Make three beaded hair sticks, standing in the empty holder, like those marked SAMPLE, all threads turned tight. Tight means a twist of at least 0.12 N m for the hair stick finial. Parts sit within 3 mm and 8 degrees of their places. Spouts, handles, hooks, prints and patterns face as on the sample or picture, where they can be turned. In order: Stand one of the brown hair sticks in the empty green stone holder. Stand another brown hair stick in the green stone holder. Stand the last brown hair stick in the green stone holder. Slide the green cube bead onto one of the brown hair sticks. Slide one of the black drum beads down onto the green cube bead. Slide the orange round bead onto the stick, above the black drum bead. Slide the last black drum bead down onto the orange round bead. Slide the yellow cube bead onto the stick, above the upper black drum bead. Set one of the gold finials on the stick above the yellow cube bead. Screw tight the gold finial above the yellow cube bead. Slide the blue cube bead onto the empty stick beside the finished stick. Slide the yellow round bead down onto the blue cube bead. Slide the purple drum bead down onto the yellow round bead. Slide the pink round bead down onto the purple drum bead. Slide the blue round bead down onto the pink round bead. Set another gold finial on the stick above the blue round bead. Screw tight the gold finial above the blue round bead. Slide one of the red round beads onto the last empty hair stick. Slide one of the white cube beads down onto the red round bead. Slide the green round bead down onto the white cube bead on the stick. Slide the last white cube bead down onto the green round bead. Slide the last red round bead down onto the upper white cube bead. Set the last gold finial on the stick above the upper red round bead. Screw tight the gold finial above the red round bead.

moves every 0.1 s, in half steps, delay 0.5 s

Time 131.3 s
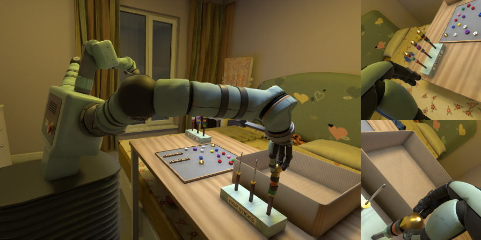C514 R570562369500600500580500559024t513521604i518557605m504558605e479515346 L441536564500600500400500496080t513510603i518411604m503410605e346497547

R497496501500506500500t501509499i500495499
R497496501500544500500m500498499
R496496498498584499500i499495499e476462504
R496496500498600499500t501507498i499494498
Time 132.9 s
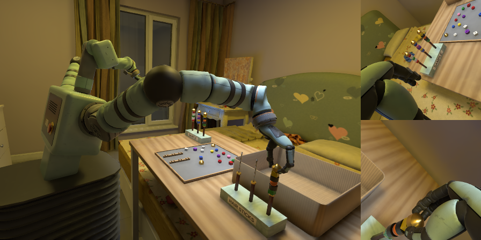C514 R570561370500600500539500408019t512524604i518555605m503555605e490509358 L440536564500600500400500496080t513510603i518411604m503410605e346496546

R496498498t500497500i500504500m500504500
Ri500504500
Rt501498500
hold
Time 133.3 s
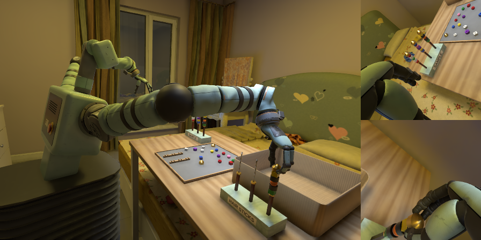C514 R570561369500600500521500402022t512522604i518556605m503556605e497519359 L440535564500600500400500496080t513510603i518411604m503410605e346496546

Rt501499500i499501500
hold
hold
R496496500500462500500e471454495
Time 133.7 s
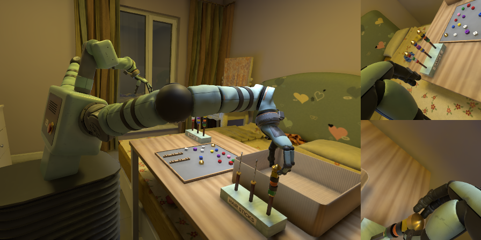C514 R570561369500600500521500402029t512519604i518560605m503560605e497519359 L440536564500600500400500496080t513510603i518411604m503410605e346496546

R496496500500424500500
R495494497502406501500
R495494497502398501500e438458473
R495496497503394499500
R496498498503394499500
R498496499500394500500
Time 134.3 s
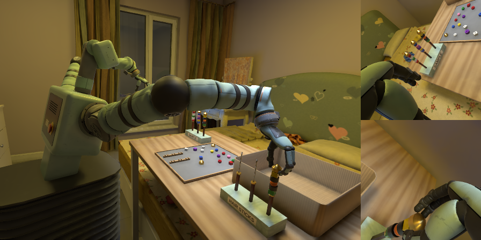C514 R570562369500600499540500408030t513518604i517561605m503560605e494515359 L441536564500600500400500496080t513510603i518411604m503410605e346496546

R498496499500396500500
R498496499503396499500
R498496499503396499500i500499500
R499494502501424498500t500504500i500495500m500496500
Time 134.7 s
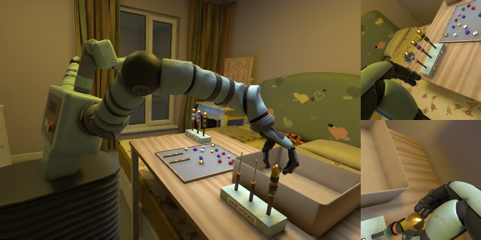C514 R569561369499600500593501462030t513518604i517561605m503560605e480503354 L440535564500600500400500496080t513510603i518411604m503410605e346496546

R499494502499468497500
Ri500495500m500496500
R495494502500500500500t500503500i500495500m500496500
Rm500496501
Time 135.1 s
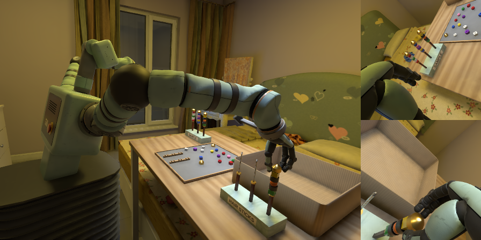C514 R569562369499600500592501539030t513518604i517561605m503560605e476510347 L440535564500600500400500496080t513510603i518411604m503410605e346496546

Rt499500500i500499499m500501500
Rt500505499i500497499m500501500
Rt501509498i500495498m500499499
Rt501510497i500494498
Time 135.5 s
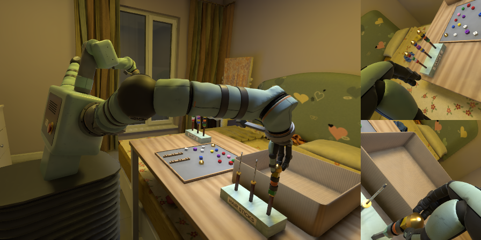C514 R569561369500600500580500560022t513521604i517556605m503556605e479515346 L440536564500600500400500496080t513510603i518411604m503410605e346496546

R498496499500502500500t501510498i500492498m500497499
R496496498500532500500
R496496498499574502500e477468502
R496496500498598499500
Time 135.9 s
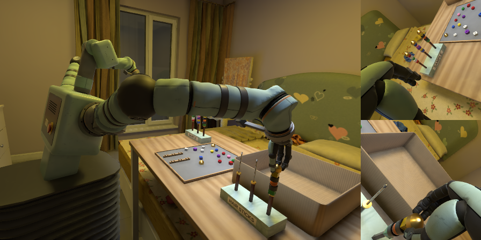C514 R569561369500600500580500560021t512522604i518555605m503556605e479515346 L440535564500600500400500496080t513510603i518411604m503410605e346496546

R499496502499604497500
R499498502501604498500
R500498500500606500500e534484536
R500496500500606500500
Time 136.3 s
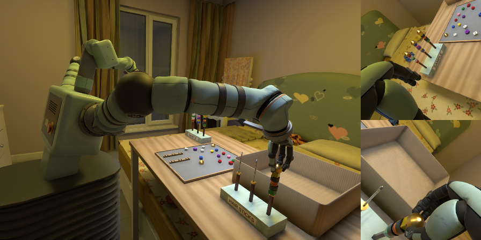C514 R569561369499600500590501545019t512523604i518554605m503555605e478514346 L441535564500600500400500496080t513510603i518411604m503410605e346496546

R499496497499606497500t503509497i499493498
R497498496499602497500
R496496498500598500500
R495496496500574500500t501505499i500496499m500499499
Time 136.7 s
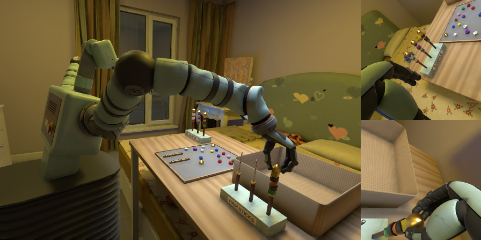C514 R569561369499600500595501469019t512523604i518554605m503555605e477503352 L440536564500600500400500496080t513510603i518411604m503410605e346496546

R494498493500534500500t499500500i501500500m500501500
Rt499499500i500501500
R494496499500502500500t500499500i500502500m500502500
Rt500498500i500502500m500503500
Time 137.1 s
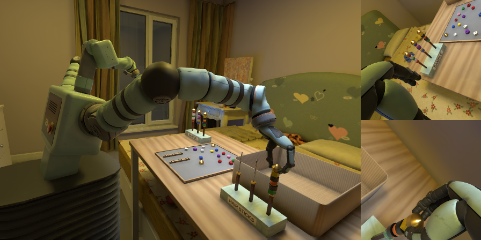C514 R570561370500600500545500411019t513523604i518554605m503555605e489508358 L440536564500600500400500496080t513510603i518411604m503410605e346496546

Rt500497500i500503500m500503500
Rt500497500i500504500m500503500
Rt501497500m500503500
Ri499502500
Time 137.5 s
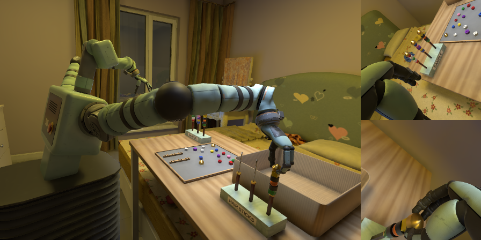C514 R570561369500600500522500402021t511522604i519556605m503556605e496518359 L440535564500600500400500496080t513510603i518411604m503410605e346496546

hold
hold
Ri500501500
hold
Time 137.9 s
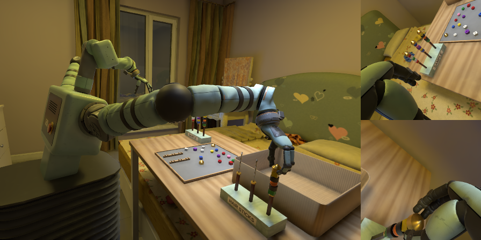C514 R570561369500600500522500402028t511519604i519559605m503559605e497519359 L440536564500600500400500496080t513510603i518411604m503410605e346496546

hold
R496498500500462500500e471454495
R496498500500422500500
R493492497500406500500
R493492497502398501500e436460472
R496496498502394501500e445486463
R498498499503394499500
R498496499503394499500
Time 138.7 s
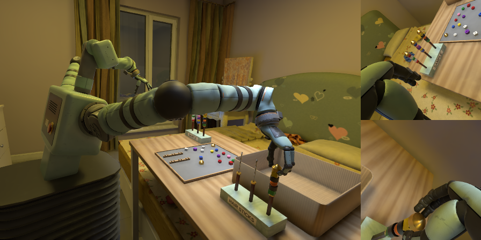C514 R570562369500600500533500405031t512518604i518561605m503561605e494515359 L441536564500600500400500496080t513510603i518411604m503410605e346496546

R496496498501394498500
R498494499501396498500
R500496500500396500500i500499500
R499496502501426498500t500504501i500495500m500496501
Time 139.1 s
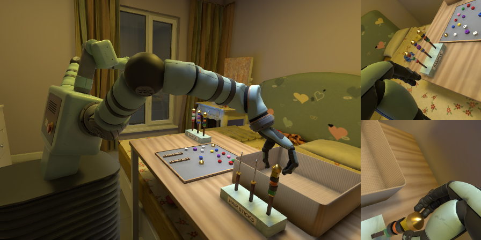C514 R569562369499600500589501454031t512518604i518561605m503561605e480503354 L440535564500600500400500496080t513510603i518411604m503410605e346496546

R498494504501468498500
Rt500504500i500495500m500495500
Rt500505500i500495500m500494500
Rt500505500
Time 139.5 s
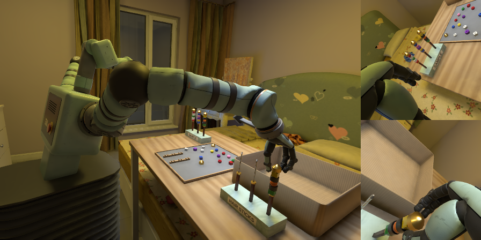C514 R569562369500600500595500531031t512518604i518561605m503561605e476510346 L440535564500600500400500496080t513510603i518411604m503410605e346496546

Rt500501500i500499500m500499500
Rt501505499i500497499m501499499
Rt501509497i500494498m501498498
Rt501511497i499493498
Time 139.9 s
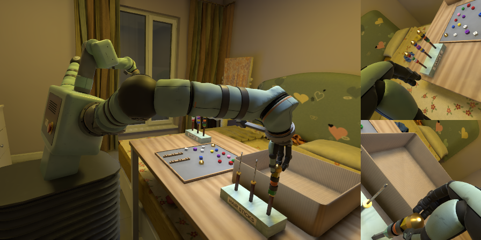C514 R569561369500600500579500561023t512521605i518557605m503557606e480515346 L441536564500600500400500496080t513510603i518411604m503410605e346496546

R496496498500502500500m500497499
R496498498500532500500t501511497i499492498m500495499
R498498499500576500500e477470502
R496496498500598500500
R497496501498604499500
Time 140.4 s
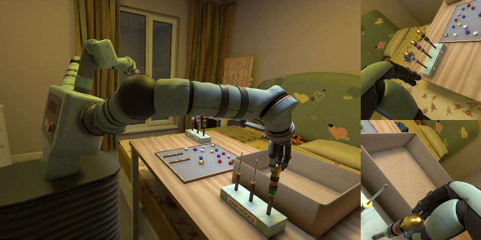C514 R569561369500600500579500561019t513523604i518554605m504555605e480515346 L440535564500600500400500496080t513510603i518411604m503410605e346496546

R499498502498604499500
R499498502501606498500
R498496499501606498500e547506531
R499498497501606498500
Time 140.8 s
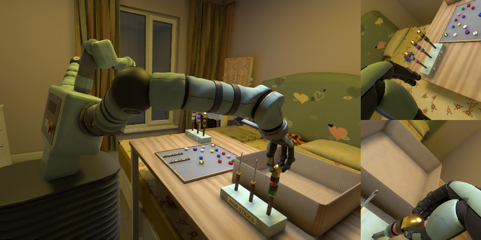C514 R569561369499600500596501527018t512523604i517554605m503554605e477512346 L440536564500600500400500496080t513510603i518411604m503410605e346496546

R499498497499604497500
R496496500500598500500
R495498497500574500500t501506499i500496499m500498499
R495498496499534502500t500501500i500499500m500499500
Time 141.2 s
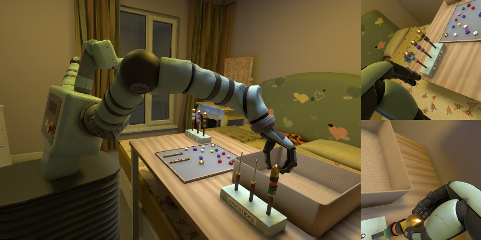C514 R569561369499600500587501450018t512523604i517554605m503554605e479502354 L440536564500600500400500496080t513510603i518411604m503410605e346496546

Rt500499500i500501500m500501500
R494498499500502500500t500499500i500502500m500502500
Rt500498500i500503500m500503500
R496498498t500498500i500503500m500503500
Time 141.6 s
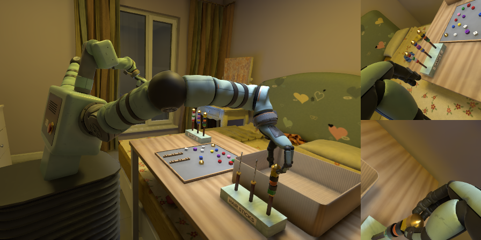C514 R570561369500600500530500405019t512523604i517554605m503554605e493512359 L440536564500600500400500496080t513510603i518411604m503410605e346496546

Rt500496500i500505500m500505500
Rt501497500
hold
hold
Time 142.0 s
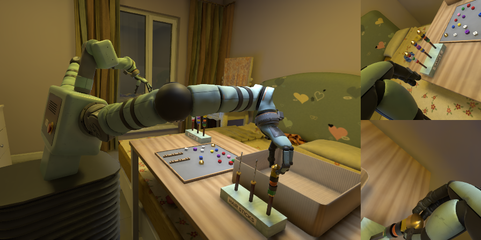C514 R569561369500600500521499402022t512521605i518556606m503556606e496519359 L440535564500600500400500496080t513510603i518411604m503410605e346496546

hold
hold
R496496500502460501500e469452494
R497496501502418501500
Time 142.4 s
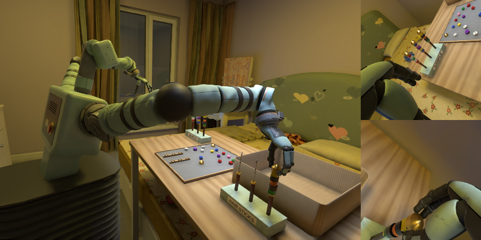C514 R570562369500600500521500402031t513517605i518561606m503561606e496519359 L440535564500600500400500496080t513510603i518411604m503410605e346496546

R494492499501402498500
R494492499503398499500e436462472
R496496498503394499500e446490464
R498498499503394499500
R498496499500394500500
R498496499501394498500
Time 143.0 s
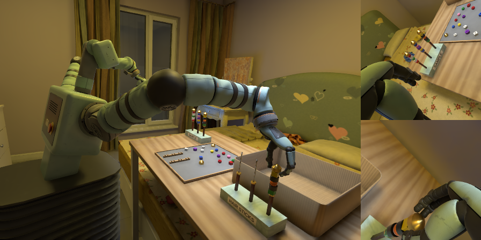C514 R570562369499600500549500413031t513517605i518561606m503561606e490509358 L441535564500600500400500496080t513510603i518411604m503410605e346496546

R498496499501396498500
R497496501501398498500t500503500i500497500m500498500
R498494504501430498500t500507500i500494500m500494500
R498494504501472498500i500494500
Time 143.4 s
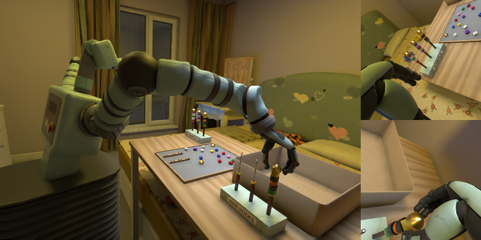C514 R569562369499600501597501474031t513517605i518561606m503561606e477504351 L440535564500600500400500496080t513510603i518411604m503410605e346496547

Rt500505500i500494500m500494500
Rt500501500i500498500m500499500
Rt500505499i500496499m500499499
R498496499t500510497i500494498m500498498
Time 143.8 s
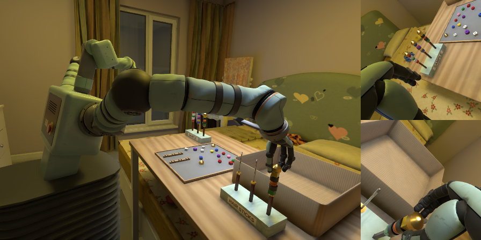C514 R569562369500600500587500550031t513518605i518561606m503561606e478514346 L440535564500600500400500496080t513510603i518411604m503410605e346496546

Rt501512496i500493497m500496498
R498496499500502500500t501509497i499495498m500497499
R496496498499536502500t501508498m500496499
R496496498497578501500i499494499
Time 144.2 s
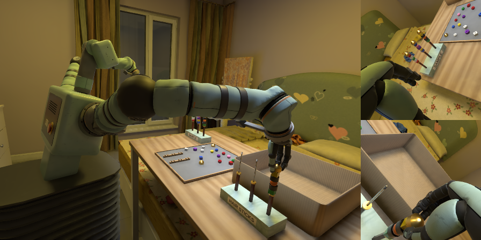C514 R569561370500600501580499560021t513522605i518555606m503555606e479515346 L440536564500600500400500496080t513510603i518411604m503410605e346496547

R496494500498600499500e482452516
R497494501501604498500t501510498i500493499
R500496500501604498500t501512497i500493498m501496499
R500496500500604500500
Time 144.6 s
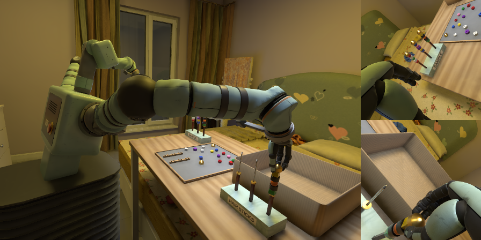C514 R569562369500600501580499560019t513524604i518554605m503556605e479515346 L440535564500600500400500496080t513510603i518411604m503410605e346496546

R498496499500606500500
R498496499501606498500m500495498
R496496498499604497500
R496496498500600500500t502510497
